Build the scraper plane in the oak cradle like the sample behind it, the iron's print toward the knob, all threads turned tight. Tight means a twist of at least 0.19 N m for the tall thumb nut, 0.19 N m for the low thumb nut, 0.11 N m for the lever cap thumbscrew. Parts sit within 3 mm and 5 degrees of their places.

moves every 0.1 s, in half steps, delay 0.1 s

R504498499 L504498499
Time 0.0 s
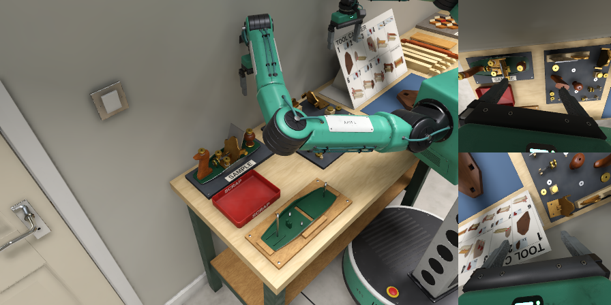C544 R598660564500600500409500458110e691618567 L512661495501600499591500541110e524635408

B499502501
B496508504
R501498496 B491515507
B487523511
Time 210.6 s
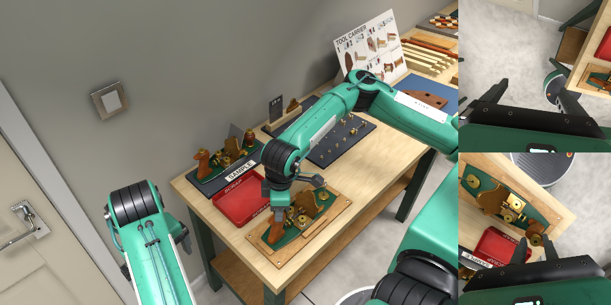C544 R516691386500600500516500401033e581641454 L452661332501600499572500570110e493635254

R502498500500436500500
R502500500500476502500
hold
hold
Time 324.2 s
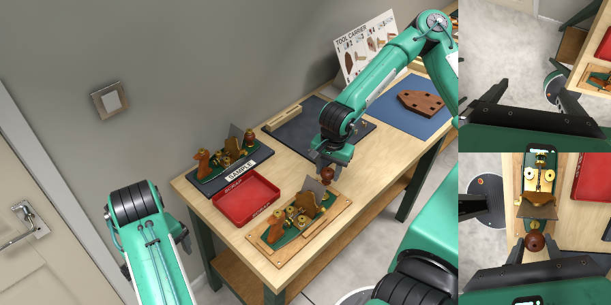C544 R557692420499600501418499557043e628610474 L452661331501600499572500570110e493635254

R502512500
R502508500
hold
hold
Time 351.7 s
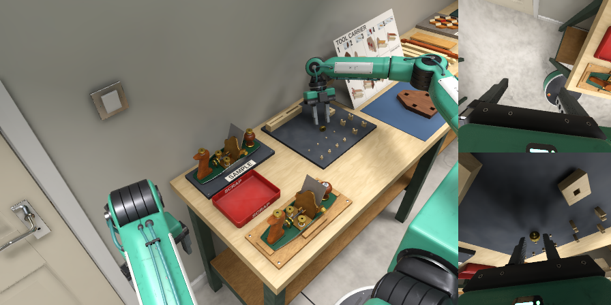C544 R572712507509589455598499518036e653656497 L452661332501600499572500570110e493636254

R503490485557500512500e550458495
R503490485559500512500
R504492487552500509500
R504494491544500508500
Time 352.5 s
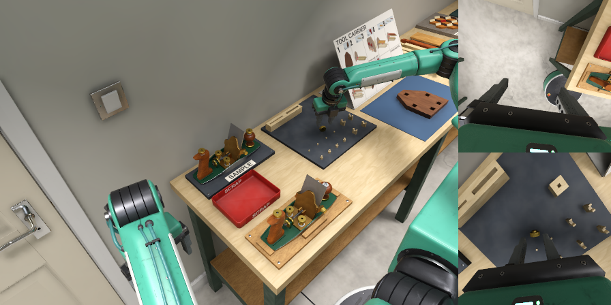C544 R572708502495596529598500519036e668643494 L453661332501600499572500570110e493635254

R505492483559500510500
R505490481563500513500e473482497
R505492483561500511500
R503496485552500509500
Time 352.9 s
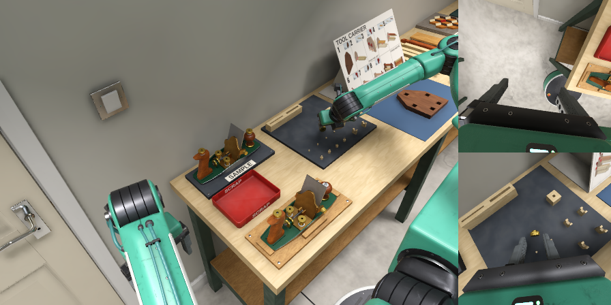C544 R573707499488577563598500519036e666640494 L453661332501600499572500570110e493635254

R504510489536500508500
R503520491521500504500
R503520495511500502500
R504514499
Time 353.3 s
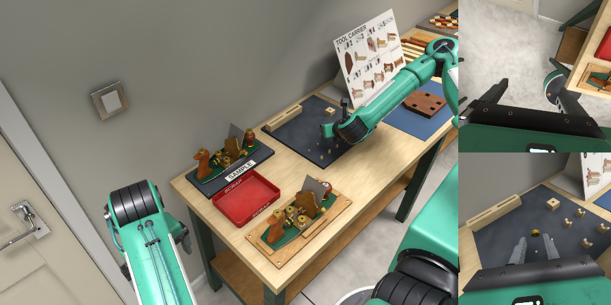C544 R573710496484559579598500519036e658641494 L452661332501600499572500570110e493635254

hold
hold
R502500500
hold
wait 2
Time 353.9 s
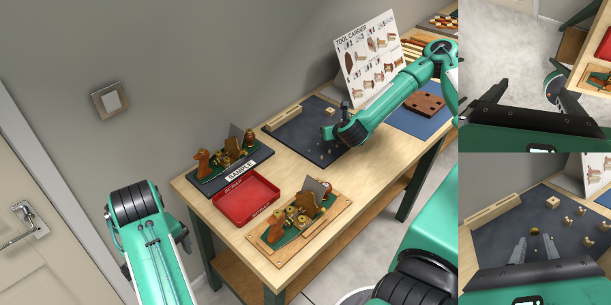C544 R573711496484558580598500519036e657643495 L452661332501600499572500570110e493635254

R500504512
R498512523502500500500
R499518529e498504500
R499520529
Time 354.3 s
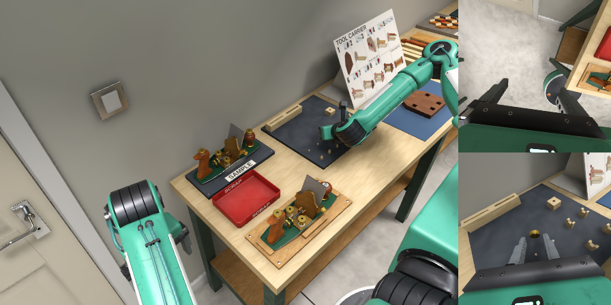C544 R573713499485558580598500519036e657644495 L453661331501600499572500570110e493635254

R498514523
R499510516
R501506508
hold
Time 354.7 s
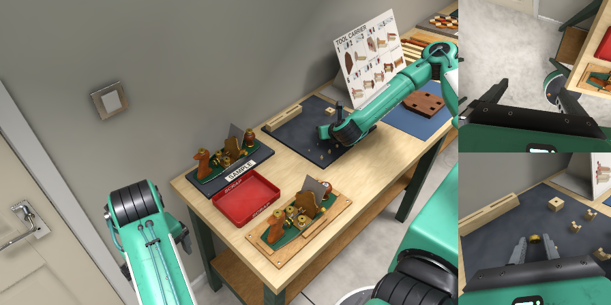C544 R572716504485558580598500519036e657645495 L452661332501600499572500570110e493635254

hold
R502498502500500500464
hold
R502498500
hold
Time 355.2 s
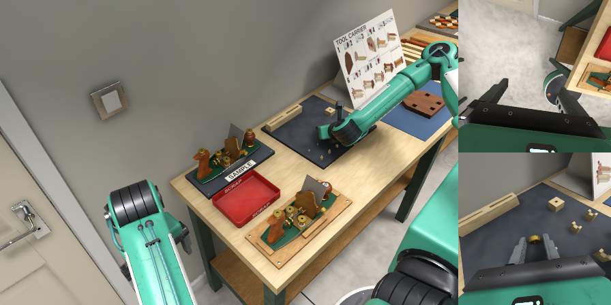C544 R572716504485558580598500519036e658645495 L452661332501600499572500570110e493635254

hold
hold
hold
hold
R502484500
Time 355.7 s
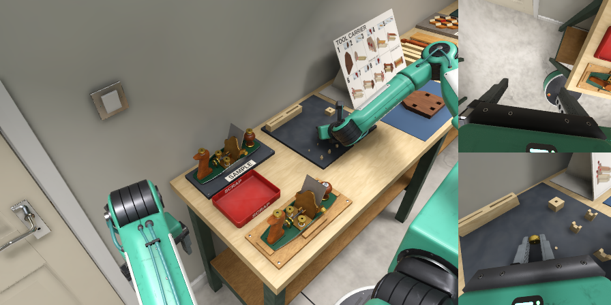C544 R572716504485558580598500519023e658645495 L452661332501600499572500570110e493635254

R504472499494500499500
R504476497473500495500
R504484497452500490500
R504488497437500489500e538486495
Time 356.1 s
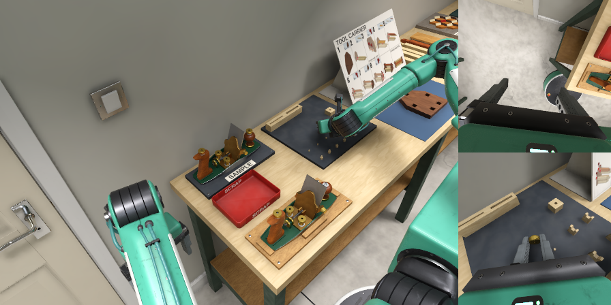C544 R572712504487568572598499519023e661643495 L452661331501600499572500570110e493635254

R503490495429500488500e528492497
R501490496431500490500e514502499
R501494496440500493500
R502496498452500492500
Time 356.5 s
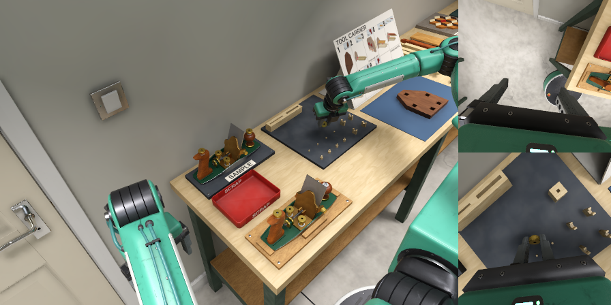C544 R572710504494595530598500519023e667641494 L453661332501600499572500570110e493635254

R502496498462500493500
R502496498464500494500
R502496500462500495500
R502496502454500492500
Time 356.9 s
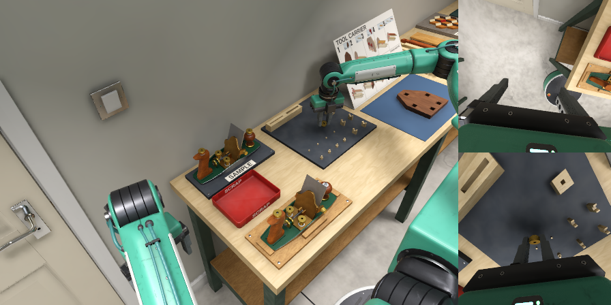C544 R572710503500600500598500519023e666644495 L452661332501600499572500570110e493635254

R502498502443500490500
R502502500441500488500
R502504498443500490500
R504512497456500492500
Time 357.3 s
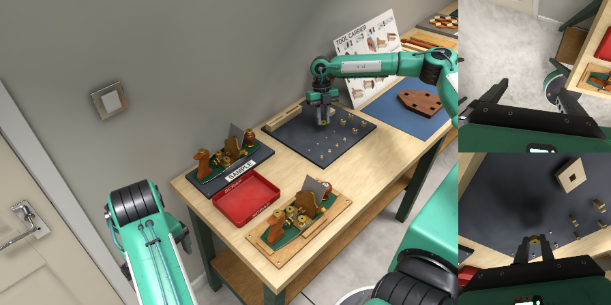C544 R572710504508591460598500519023e658650496 L452661332501600499572500570110e493635254

R504518497471500495500
R504518497485500497500
R504514497
hold
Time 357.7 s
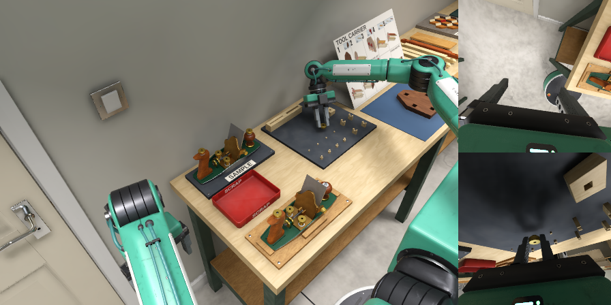C544 R572714503511581442598500519023e652657497 L453661332501600499572500570110e493636254

R502502500
hold
hold
hold
hold
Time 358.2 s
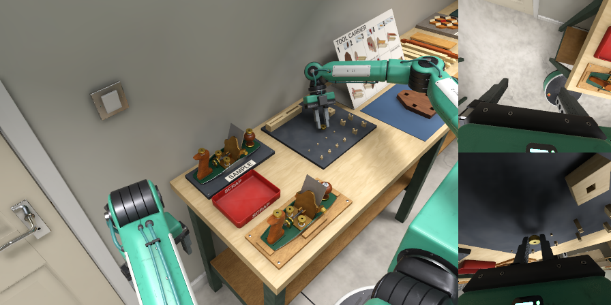C544 R572715503511581443598500519023e651657497 L453661332501600499572500570110e493636254

hold
R502504502
R503510504502500502500
R502512500
R503510495
R503506495502500500500
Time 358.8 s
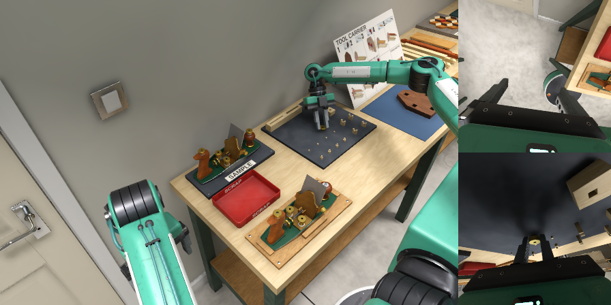C544 R572717503511582444598500519023e652658497 L453661332501600499572500570110e493636254

hold
hold
R502498500500500500513
hold
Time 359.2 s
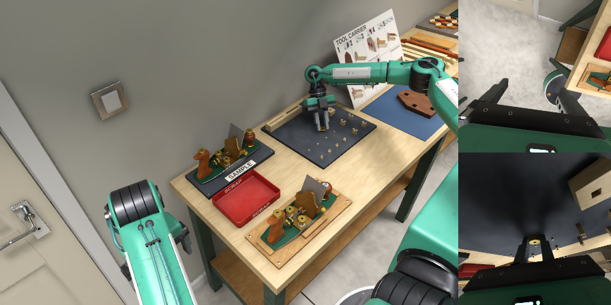C544 R572718503511582444598500519023e652658497 L453661332501600499572500570110e493636254

hold
hold
R501492504
R500482510
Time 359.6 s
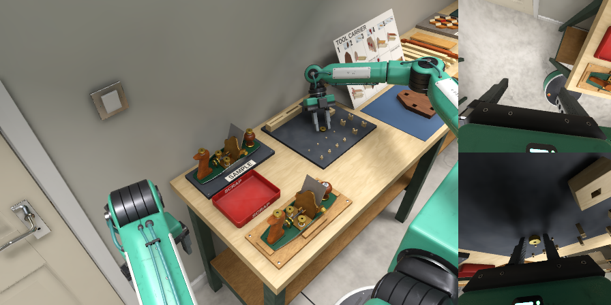C544 R572717503511582444598499519036e652658497 L453661332501600499572500570110e493636254

R499474516501490508500
R499470518504474520500
R499474514507458529500e500486498
R501482508511444537500e510484498
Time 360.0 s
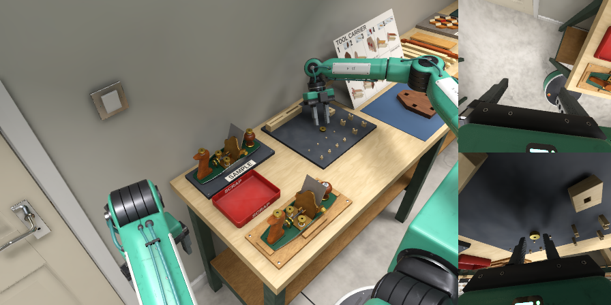C544 R572712507510584447595508532036e651657496 L452661332501600499572500570110e493636254

R502486502511436539500e514492499
R502486502513434538500
R502488500513434536500
R503490495512434532500
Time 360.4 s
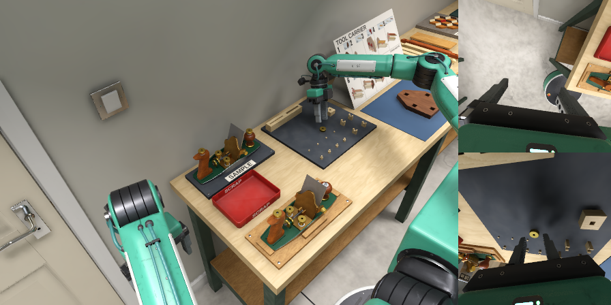C544 R571709508507592461558528577036e656654497 L453661332501600499572500570110e493636254

R503492495513436528500
R501492494512442524500
R503494493509452519500
R503496495506462513500
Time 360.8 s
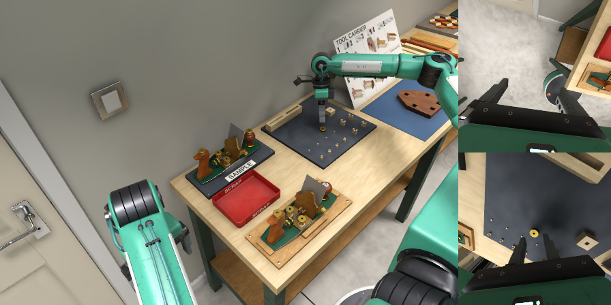C544 R571708507505596471519528594036e659654497 L453661332501600499572500570110e493636254

R504496497508462511500
R501496496508456513500
R503494493511448516500e508496501
R504494491513438516500
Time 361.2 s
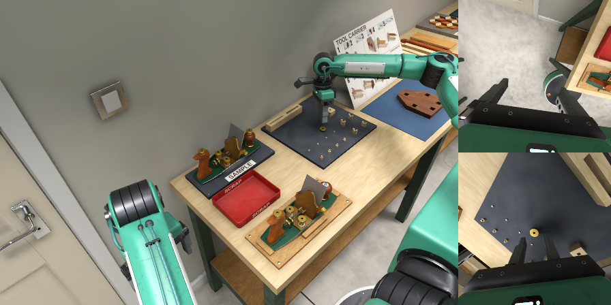C544 R572707506504598480479520596036e662654497 L452661332501600499572500570110e493635254

R504496491515430516500
R503500491517430513500
R503502493516434509500
R503506495514438508500e506496499
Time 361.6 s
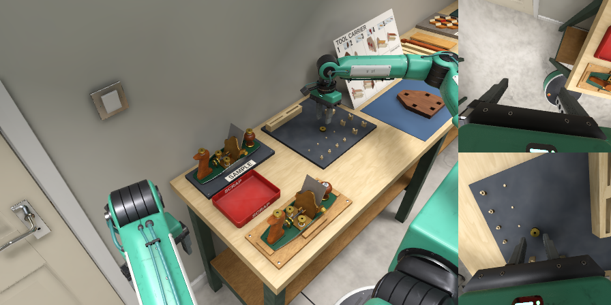C544 R572707504502600492437507578036e664654497 L453661332501600499572500570110e493635254

R502512498511448506500
R502516498509460503500
R502518500506476501500
R502518500502490502500
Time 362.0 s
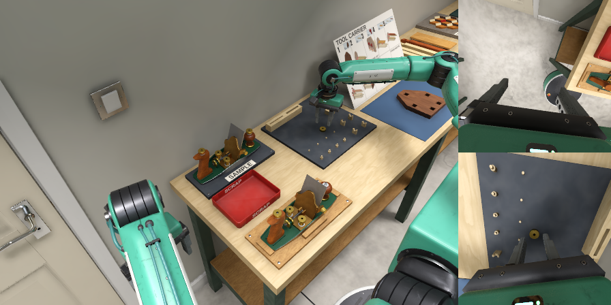C544 R572711504500600500413500550036e666655497 L453661332501600499572500570110e493635254

R502512500
hold
hold
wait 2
R504510499
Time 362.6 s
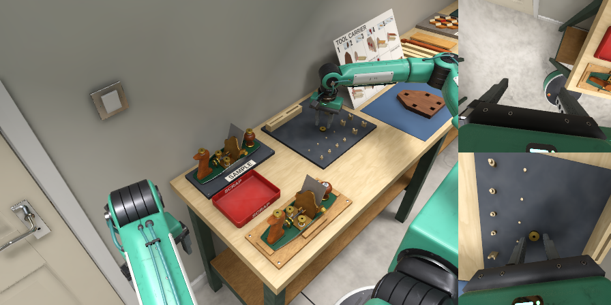C544 R572712504499600500413499549036e666656497 L453661332501600499572500570110e493635254

R506524499502500500500
R504526499
R502518500
R502510498
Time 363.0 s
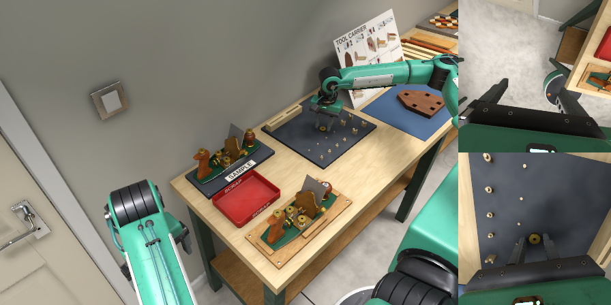C544 R572717504500600501413499549036e666658497 L453661332501600499572500570110e493635254

hold
hold
R502498500500500500464
hold
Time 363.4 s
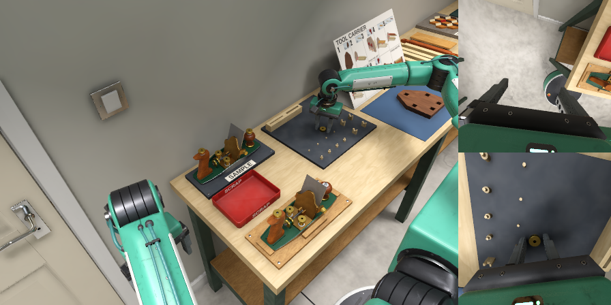C544 R572718503500600501413499549036e666658497 L453661332501600499572500570110e493635254

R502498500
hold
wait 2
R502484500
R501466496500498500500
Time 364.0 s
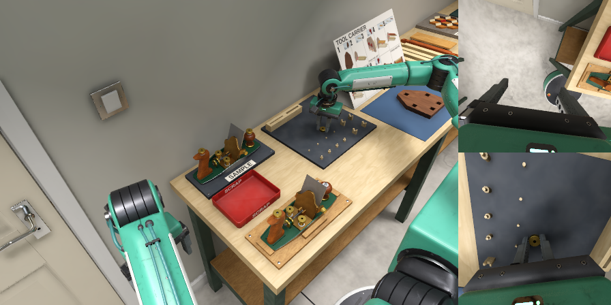C544 R572718503500600501413499549023e666658497 L453661332501600499572500570110e493635254

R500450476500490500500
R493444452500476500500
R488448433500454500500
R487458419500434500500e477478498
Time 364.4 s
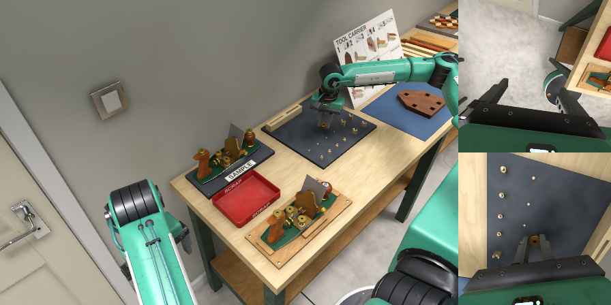C544 R571708498500600501409499541023e666654497 L453661332501600499572500570110e493635254

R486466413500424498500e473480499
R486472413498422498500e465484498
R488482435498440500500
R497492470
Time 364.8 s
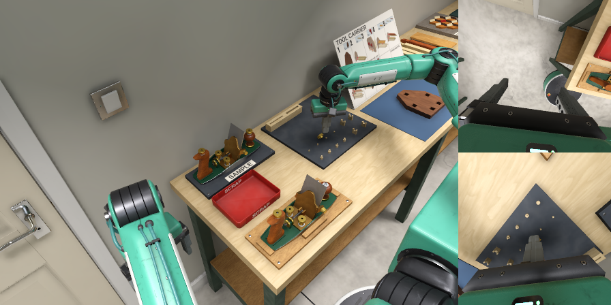C544 R567700478500600501402500482000e659650496 L452661331501600499572500570110e493635254

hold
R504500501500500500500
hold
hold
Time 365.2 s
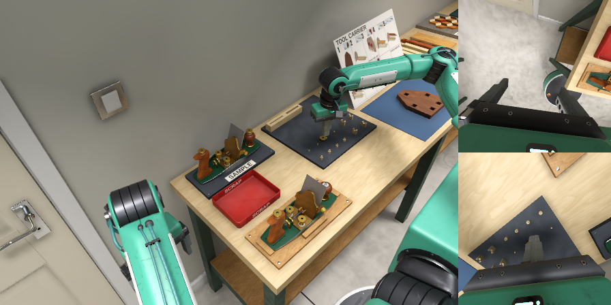C544 R567700476500600501403500476000e659650496 L453661332501600499572500570110e493635254

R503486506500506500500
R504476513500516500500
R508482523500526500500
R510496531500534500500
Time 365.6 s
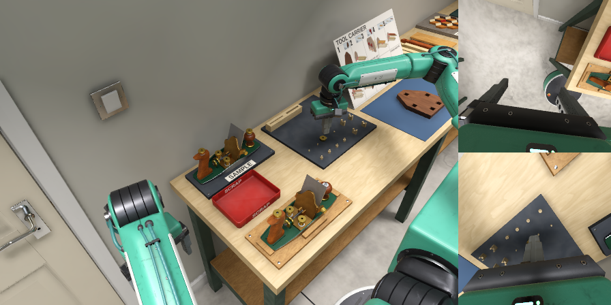C544 R567697478500600501402500481000e659649496 L452661332501600499572500570110e493635254

R509502529500532502500
R509506525500528502536
R509514525500532500500
R507522529500542500500
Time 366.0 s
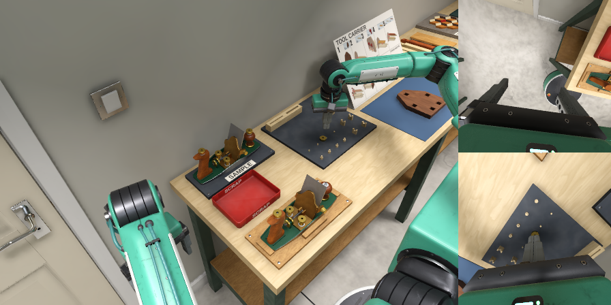C544 R569698484500600501400499508021e662650496 L453661332501600499572500570110e493635254

R507534527500550500500
R508544521500552500500e504510501
R506546511500538502500
R503540506500524502500
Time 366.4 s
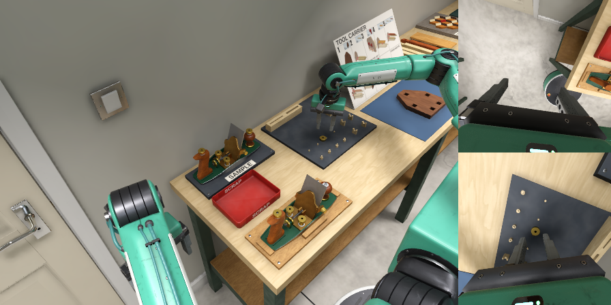C544 R570705489500600501408500539036e664652496 L452661332501600499572500570110e493635254

R502530502
R502516500
R502506500500500500500
hold
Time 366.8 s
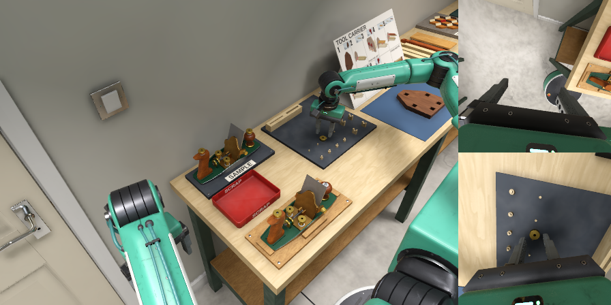C544 R570712490499600501413499549036e664654497 L452661332501600499572500570110e493635254

hold
R501512496
R501524496
R502526498
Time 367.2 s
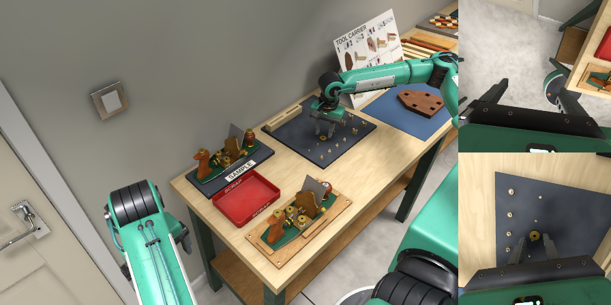C544 R570713490500600501413499549036e664655497 L453661332501600499572500570110e493635254

R502518500
R502510500
hold
hold
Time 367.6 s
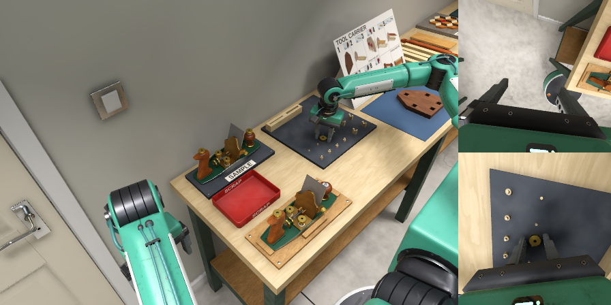C544 R570718490500600501413499549036e664657497 L453661332501600499572500570110e493635254

R502498500500500500464
hold
hold
hold
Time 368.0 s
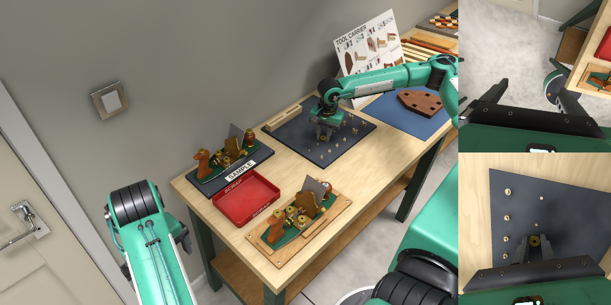C544 R570718490500600501413499549025e663657497 L453661332501600499572500570110e493635254

hold
hold
R502484500
R501468496500498502500
R499452482500490502500
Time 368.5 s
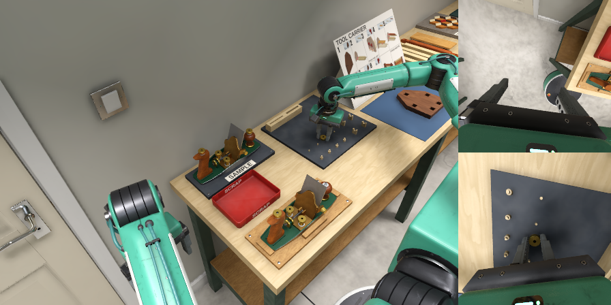C544 R570716490500600501413499549024e663656497 L452661332501600499572500570110e493635254

R496442468500476500500
R493446452500454498500
R491460439500434498500e475480498
R490468435498424500500e471482497
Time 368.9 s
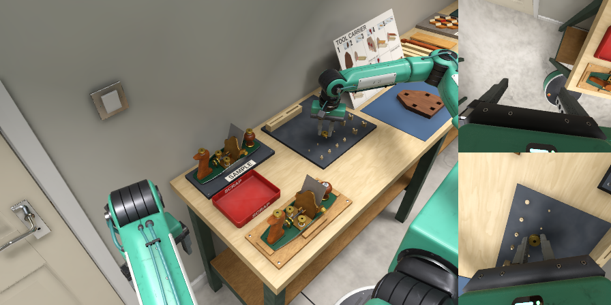C544 R568704480500600501402499518024e660651496 L453661332501600499572500570110e493635254

R491474437498424500500
R491478439500424500500
R491480439500424500500
R491484441500428500500
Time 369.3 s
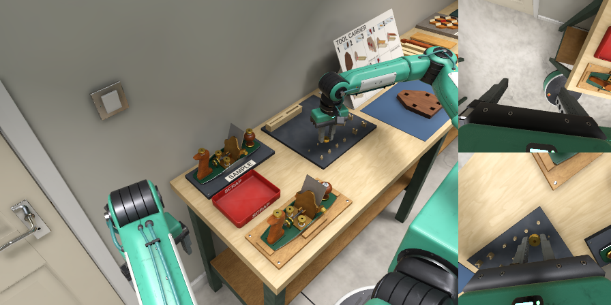C544 R565699466500600501408500460024e654649496 L452661332501600499572500570110e493635254

R492486445500434500500e467492496
R494488454500446500500e475488496
R495490462500456500500
R496492464498458500500
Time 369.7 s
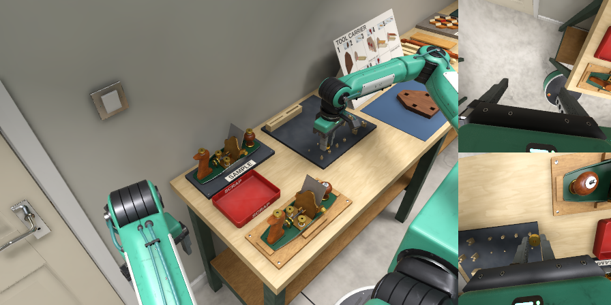C544 R564697456500600501430500429024e650648495 L452661331501600499572500570110e493635254

R495492460498452500500
R493488450500442500500
R491486441500432500500
R489488437500426500500e454494490
